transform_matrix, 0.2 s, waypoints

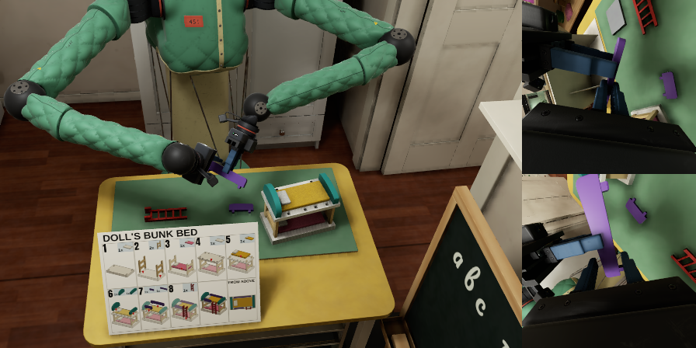R 708 -84 230, -45 54 -71, 46 -54 -70, 42. L 725 -46 230, 47 -54 -70, -45 53 -72, 8. Base. Camera 1832 -282 1360, -67 21 -71, 26 97 4
right matrix: 0.767 0.458 -0.449 0.708 0.642 -0.545 0.540 -0.084 0.003 -0.702 -0.712 0.230; gripper: 0.042
left matrix: -0.762 -0.447 0.469 0.725 -0.648 0.533 -0.544 -0.046 -0.007 -0.719 -0.695 0.230; gripper: 0.008
base: 0.000 0.000 0.000

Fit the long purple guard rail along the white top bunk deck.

right matrix: 0.767 0.459 -0.448 0.723 0.641 -0.545 0.540 -0.106 0.004 -0.702 -0.712 0.255
left matrix: -0.761 -0.447 0.470 0.725 -0.649 0.532 -0.544 -0.046 -0.007 -0.719 -0.695 0.230; gripper: 0.000
